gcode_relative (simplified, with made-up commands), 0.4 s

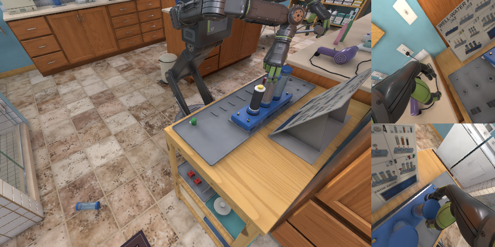R 558 -105 982, -4 16 -99, 32 -93 -17, 50, tips 9 10 124, 25 74 125, 7 76 125, -10 42 56, -22 41 51. L 496 321 1048, 4 0 -100, -100 0 -4, 41, tips 15 -19 124, 23 -74 126, 6 -75 126, -10 -40 66, -22 -39 60. Base. Camera 861 -816 1379, -57 42 -70, 62 78 -3

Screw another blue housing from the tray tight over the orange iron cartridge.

T1 G91 G1 X-0.7 Y-1.1 Z0.3 A0.1 B0.1 C-6.0 S34.7
T1 M100 (thumb) 4.7 0.7 -0.4
T1 M100 (ring) -0.2 1.6 -0.6
